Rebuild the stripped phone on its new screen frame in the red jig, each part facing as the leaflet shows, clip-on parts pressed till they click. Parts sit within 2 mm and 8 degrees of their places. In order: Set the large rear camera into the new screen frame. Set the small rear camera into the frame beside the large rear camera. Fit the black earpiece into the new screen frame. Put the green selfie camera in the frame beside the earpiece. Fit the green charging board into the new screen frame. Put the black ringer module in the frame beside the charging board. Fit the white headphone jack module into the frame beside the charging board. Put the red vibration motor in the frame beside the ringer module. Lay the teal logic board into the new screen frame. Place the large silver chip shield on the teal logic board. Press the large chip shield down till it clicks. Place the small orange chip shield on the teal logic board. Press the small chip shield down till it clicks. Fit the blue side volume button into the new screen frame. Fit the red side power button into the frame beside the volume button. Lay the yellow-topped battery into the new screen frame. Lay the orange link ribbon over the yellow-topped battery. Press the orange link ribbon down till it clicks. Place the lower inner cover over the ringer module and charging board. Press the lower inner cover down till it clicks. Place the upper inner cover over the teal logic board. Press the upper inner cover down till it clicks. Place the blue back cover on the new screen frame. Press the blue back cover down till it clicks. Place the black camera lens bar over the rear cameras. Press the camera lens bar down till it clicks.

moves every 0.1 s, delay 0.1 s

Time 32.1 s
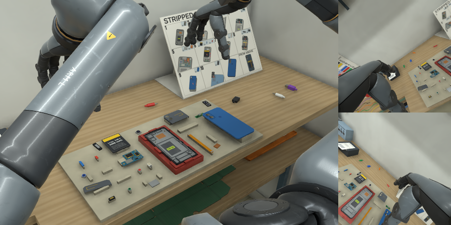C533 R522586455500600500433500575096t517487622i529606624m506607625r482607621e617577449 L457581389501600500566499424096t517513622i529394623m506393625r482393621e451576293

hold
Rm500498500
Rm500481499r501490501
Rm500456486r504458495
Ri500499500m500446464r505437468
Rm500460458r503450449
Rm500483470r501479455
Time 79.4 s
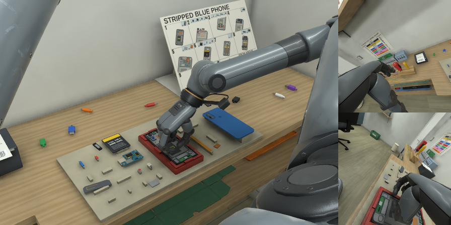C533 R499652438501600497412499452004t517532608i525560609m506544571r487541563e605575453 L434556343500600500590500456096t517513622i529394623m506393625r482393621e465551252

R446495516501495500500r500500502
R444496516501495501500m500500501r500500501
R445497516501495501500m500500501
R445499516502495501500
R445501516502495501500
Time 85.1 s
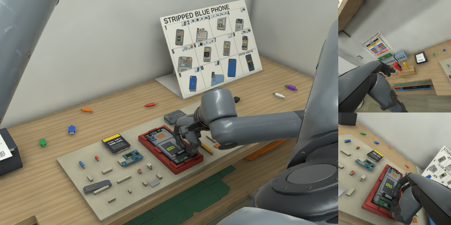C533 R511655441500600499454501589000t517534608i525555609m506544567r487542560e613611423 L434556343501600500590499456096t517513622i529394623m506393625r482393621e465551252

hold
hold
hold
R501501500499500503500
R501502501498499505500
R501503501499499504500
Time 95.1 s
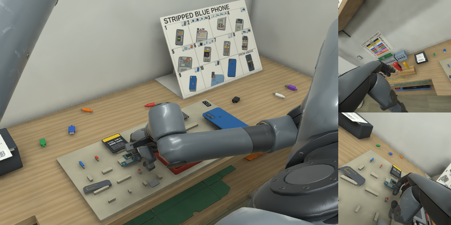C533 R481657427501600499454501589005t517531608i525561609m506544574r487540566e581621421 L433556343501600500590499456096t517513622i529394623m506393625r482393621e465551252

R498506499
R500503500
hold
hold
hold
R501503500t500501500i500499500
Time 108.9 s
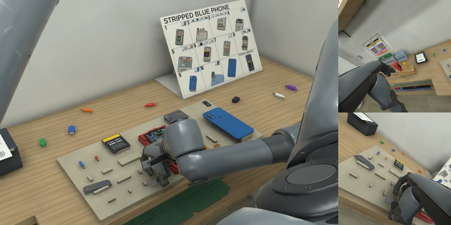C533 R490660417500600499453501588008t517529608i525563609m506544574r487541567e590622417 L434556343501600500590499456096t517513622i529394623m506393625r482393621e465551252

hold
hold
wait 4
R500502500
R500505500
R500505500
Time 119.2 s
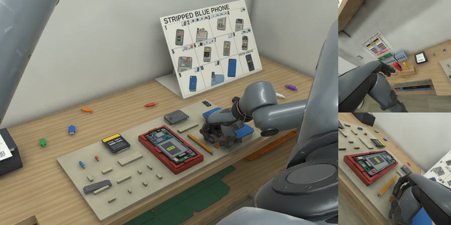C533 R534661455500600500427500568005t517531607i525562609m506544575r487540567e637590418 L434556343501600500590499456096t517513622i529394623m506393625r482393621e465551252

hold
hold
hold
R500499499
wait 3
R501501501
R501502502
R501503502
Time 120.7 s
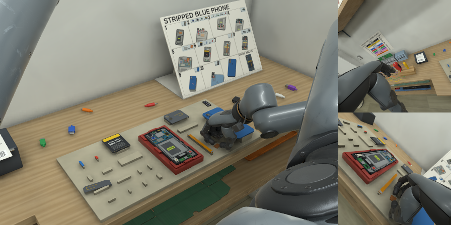C533 R534663456500600500427500568005t517531607i525562609m506544575r487540567e637591418 L434556343501600500590499456096t517513622i529394623m506393625r482393621e465551252

hold
Rt500506500i500495500
hold
Rt500505500i500495500
Rt500498500i500499500
Rt501501498i500498498m500500499r500500499
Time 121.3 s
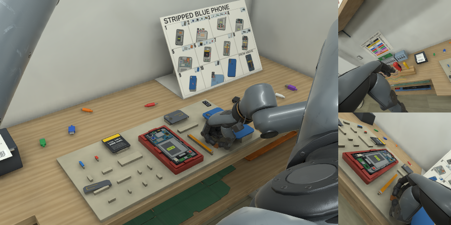C533 R534663456500600500427500568000t517535608i525558610m506544575r487540567e637591418 L434556343501600500590499456096t517513622i529394623m506393625r482393621e465551252

Rt501502498i500497498m500500497r500500497
R500499499
R499496498m500500497r500500497
R499492497m500500497r500500497
R500488498m500500497r500500497
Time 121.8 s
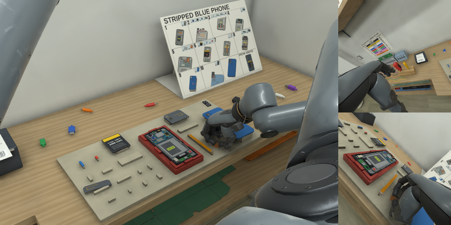C533 R534662455500600500427500568000t517534607i525558609m506544571r487540563e637591418 L434556343501600500590499456096t517513622i529394623m506393625r482393621e465551252

R500486499m500500497r500501498e503490506
R499484500
R494485502500495500500
R487488504500488500500m500500499r500501499
R478492505500480500500
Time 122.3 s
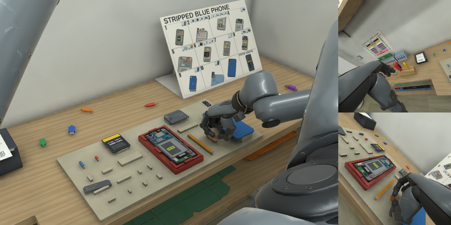C533 R532654455500600501423500564000t517534607i525557609m506544568r487541561e638586421 L434556343501600500590499456096t517513622i529394623m506393625r482393621e465551252

R472495506500475500500
R468497507499470500500
R463498507499466500500
R463498508500466500500
R467499510500469501500e453471533
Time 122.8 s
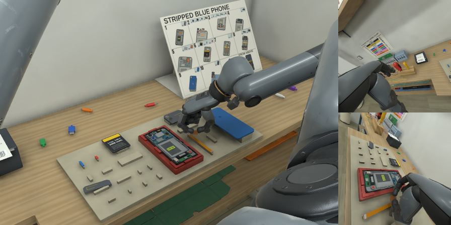C533 R515652458500600500401500514000t517534607i525557609m506544567r487542560e623570444 L434556343500600500590500456096t517513622i529394623m506393625r482393621e465551252

R470500511500472501500e462494520
R471501508500473500500e469515512
R472502506500474500500
R476505502499478500500
R483506501499485500500
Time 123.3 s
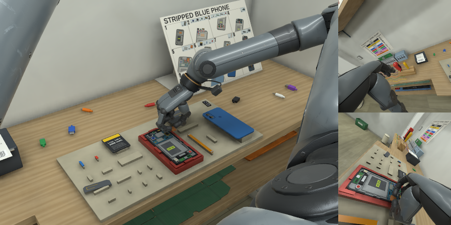C533 R499653463499600501407500464000t517534607i525557609m506544567r487542560e602570456 L434556343500600500590500456096t517513622i529394623m506393625r482393621e465551252

R492506500500492500500
R498505499
hold
hold
hold
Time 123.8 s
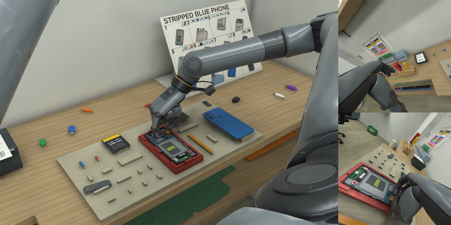C533 R495656463499600501411499455000t517534607i525557609m506544567r487542560e596576456 L434556343501600500590499456096t517513622i529394623m506393625r482393621e465551252

hold
R501502500
R501503501500501500500
R501504500
R500503500
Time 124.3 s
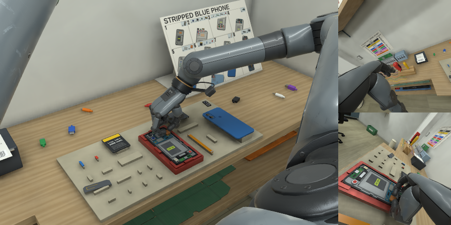C533 R495656463499600501411499455000t517534607i525557609m506544567r487542560e597576456 L434556343501600500590499456096t517513622i529394623m506393625r482393621e465551252

R500502500
hold
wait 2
Rt500502499i500499499
R500499500t500499500i500499500
Ri500501500
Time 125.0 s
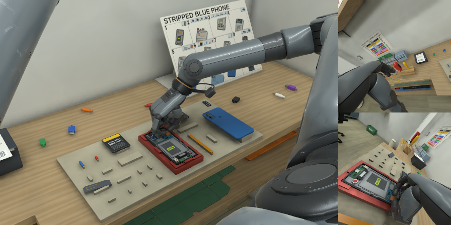C533 R495657463499600501410499455000t517534607i525557609m506544567r487542560e596577456 L434556343501600500590499456096t517513622i529394623m506393625r482393621e465551252

R500499500t500498500i500502500
R500497500i500503500m500500502r500500501
R500494500m500500504r500499504
Rm500500506r500499505
Rm500500505r500499505
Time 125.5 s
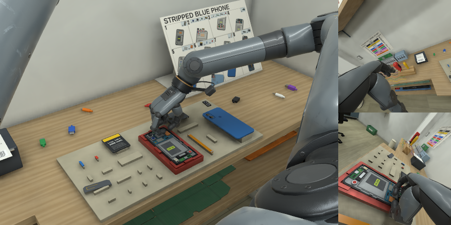C533 R495655463499600501410499455003t517532607i525560609m506544570r487541562e597576456 L434556343501600500590499456096t517513622i529394623m506393625r482393621e465551252

hold
Rm500500502
Rt500503500i500497500r500500501
R500501500t500505500i500495500
R500502500
R500502500t500499500i500499500
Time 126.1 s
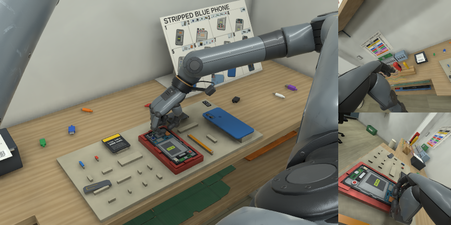C533 R495656463499600501410500455000t517534607i525557609m506543575r487540567e597576456 L434556343501600500590499456096t517513622i529394623m506393625r482393621e465551252

R500503500t501501499i500498499m500500499r500500499
R500505500t500501500i500499500m500501500r500500501
R500507500t500501500i500499500r500500501
R501508500t500503499i500496498m500500499r500500498
R501510500t501506498i500494497m500500497
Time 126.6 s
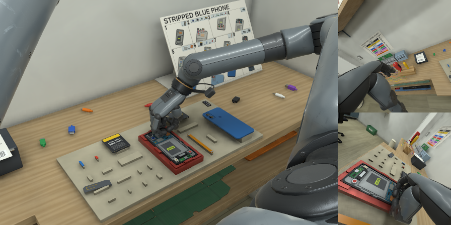C533 R495657463499600501410499455000t518536606i525554608m506544575r487540567e596578456 L434556343501600500590499456096t517513622i529394623m506393625r482393621e465551252

R501512500r500500497
R502513501m500500497r500500497
R503513501m500500497r500500497
Rt500503500m500500497r500500497
hold
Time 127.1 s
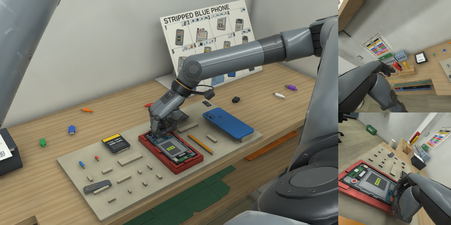C533 R495658463498600501410499456000t518539604i524551606m506544570r487540562e596579455 L434556342500600500590500456096t517513622i529394623m506393625r482393621e465551252

Rm500500497r500500497
R503511501
R503504501t500501501i500500501m500499500r500500501
R503497501t499498502i500504502m500499505r500500505
R502493501t500495503i501507503m500499507r500500507
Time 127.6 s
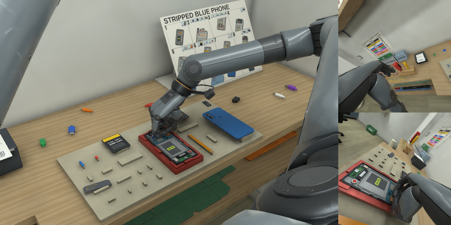C533 R495658463499600501410499455000t518540605i524552606m506544568r487540560e596578455 L434556343501600500590499456096t517513622i529394623m506393625r482393621e465551252

R500491500t500495502m500501506
R493491495r500500503
R484491490
R472493485m500500501
R462494481
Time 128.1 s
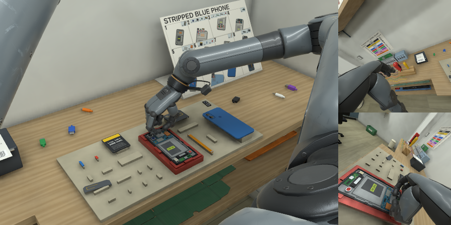C533 R491653460499600501410499455000t518535607i525558609m506544575r487540567e595577456 L434556343500600500590500456096t517513622i529394623m506393625r482393621e465551252

R455496477
R451497474
R450499472500499501500e458517494
R450500473e455514492
R449502473
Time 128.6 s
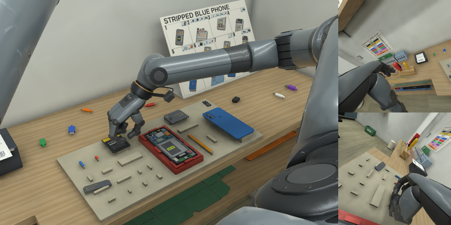C533 R465652447499600500411499454000t517534607i525558609m506544575r487540567e575587455 L434556343500600500590499456096t517513622i529394623m506393625r482393621e465551252

R450503473
R456505476
R463507480
R473509485
R484510491
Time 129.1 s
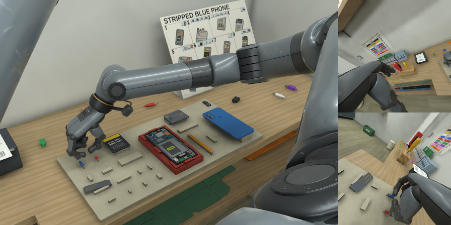C533 R441655434499600500411499454000t518534607i525558609m506544575r487540567e551593446 L433556343501600500590499456096t517513622i529394623m506393625r482393621e465551252

R493509497
R499507500
hold
R500501500500499500500
hold
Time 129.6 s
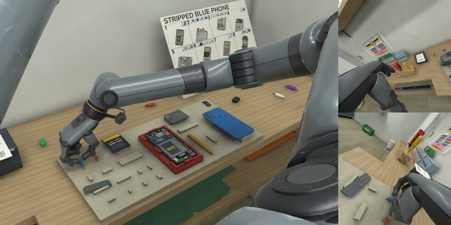C533 R438658432499600500411499454000t518534607i525558609m506544575r487540567e546594443 L434556343501600500590499456096t517513622i529394623m506393625r482393621e465551252

hold
R500503500
R500505500
R500505500
R500504500
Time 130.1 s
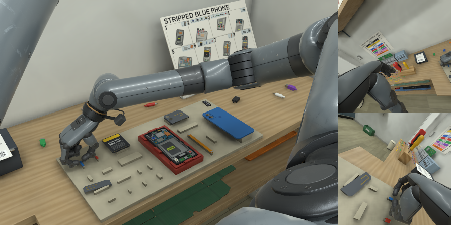C533 R438660432499600500411499454000t518534607i525558609m506544575r487540567e546595442 L434556343501600500590499456096t517513622i529394623m506393625r482393621e465551252

hold
hold
hold
Rt500505500i500495500
R501500501
Ri500495500
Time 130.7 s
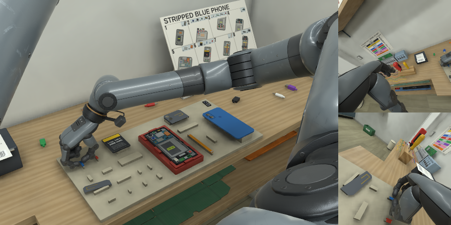C533 R438661432499600500411499454000t518537607i525556609m506544575r487540567e545595442 L434556343501600500590499456096t517513622i529394623m506393625r482393621e465551252

Rt500503500i500496500
Rt500501499i500498498m500500499r500500499
R500498500t501502498i500497497m500500497r500500497
R503493501
R507488502t501504498i500496499m500500497r500500497
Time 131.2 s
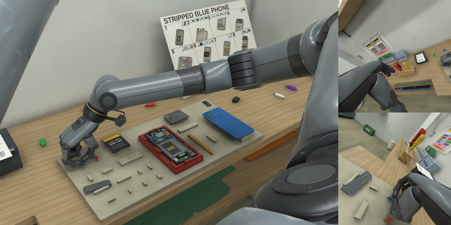C533 R438660432499600500411499454000t517537608i525554609m506544573r487540565e546595442 L434556343501600500590499456096t517513622i529394623m506393625r482393621e465551252

R517486504499500499500m500500497r500500497
R529486507498501499500
R540488510498500498500m500500497r500501498
R549491512497500497500
R553493514496500498500e547486517
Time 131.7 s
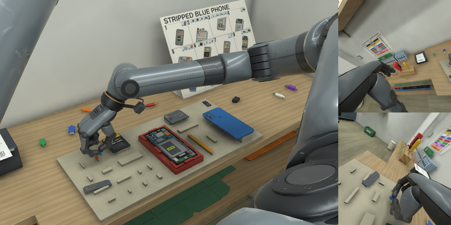C533 R453653436501600498411500454000t517537608i524553610m506544569r487541561e558593449 L434556343501600500590499456096t517513622i529394623m506393625r482393621e465551252

R554495514496500497500
R553497513496500497500
R554499513496500497500
R554500514497500497500
R554502514497500497500
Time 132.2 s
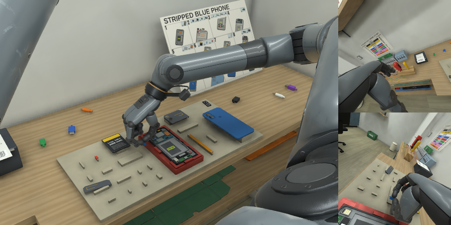C533 R482651443505600492411501455000t517537608i524553610m506544568r487541561e584583456 L434556343501600500590499456096t517513622i529394623m506393625r482393621e465551252

R551504513496500497500
R545505512
R535506509497500498500
R524508506
R514509504
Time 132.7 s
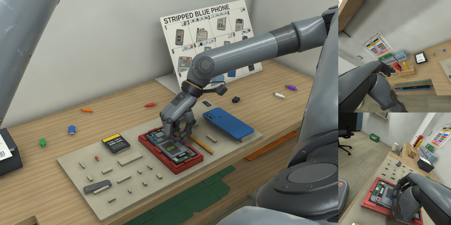C533 R506653449508599487411501455000t517537608i524553610m506544568r487541561e602571455 L434556343501600500590499456096t517513622i529394623m506393625r482393621e465551252

R506508502
R501505500500499499500
R500502500
hold
hold
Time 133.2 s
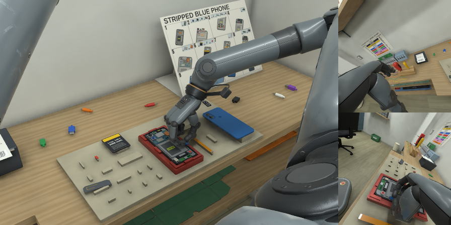C533 R509656449509599487411502454000t517537608i524553610m506544568r487541561e603571455 L434556343501600500590499456096t517513622i529394623m506393625r482393621e465551252

R500501500498501500500
R500502500497501500500
R500502500498500500500
R500502501
R500502501500500501500
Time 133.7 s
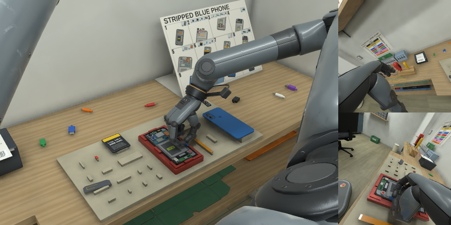C533 R509657450509598484411501454000t517537608i524553610m506544568r487541561e603572455 L434556343501600500590499456096t517513622i529394623m506393625r482393621e465551252

R500501501502500502500
R501501500508500505500
R502500499512500508500e510482500
R502499499509500507500
R501500499504500504500
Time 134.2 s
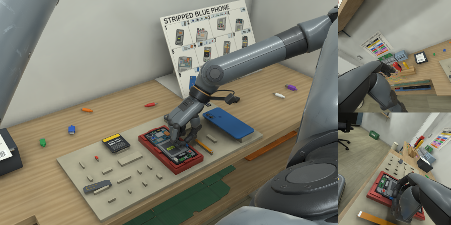C533 R509657450501600496411499454000t517537608i524553610m506544568r487541561e606569454 L434556343501600500590499456096t517513622i529394623m506393625r482393621e465551252

hold
R500501500
R500501500 L500500500
hold
hold
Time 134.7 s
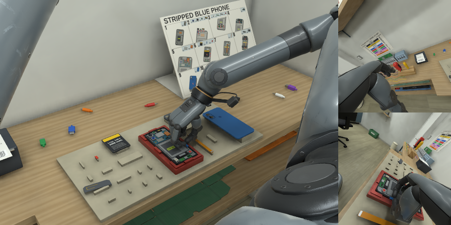C533 R509658450499600498411498454000t517537608i524553610m506544568r487541561e607567454 L434556343501600500590499456096t517513622i529394623m506393625r482393621e465551252

hold
hold
R500501500t501502499i500498498
Rt500501500i500499500
R500498500t500499500i500501500
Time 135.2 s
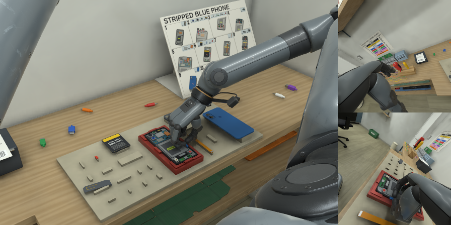C533 R509658450499600498411498454000t517537608i524553609m506544568r487541561e607568454 L434556343501600500590499456096t517513622i529394623m506393625r482393621e465551252

R499495500t500498500i500502501
R493492499t500497500i500503500
R484490497t500497500i500505500m500500503r500499503
R471491494t500499500i500504499m500500505r500499504
R460493493501500500500m500500505r500499504
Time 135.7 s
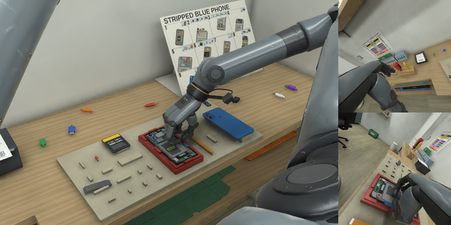C533 R504654449499600498411498454000t517534608i525558610m506544570r487540562e605568455 L434556343501600500590499456096t517513622i529394623m506393625r482393621e465551252

R451496491r500500503
R447497491m500500502
R445498490501500500500i500499500
R445500489r500500501
R445501489
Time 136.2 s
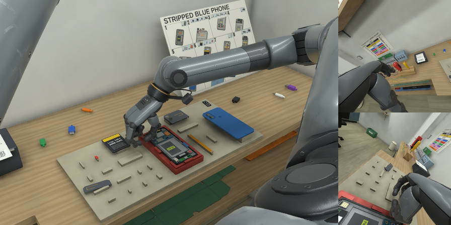C533 R476653444499600498411499454000t517534608i525559609m506544574r487540566e586584455 L434556343500600500590499456096t517513622i529394623m506393625r482393621e465551252

R446503490501500501500
R452505491502500501500
R459506493
R471508495
R482509497
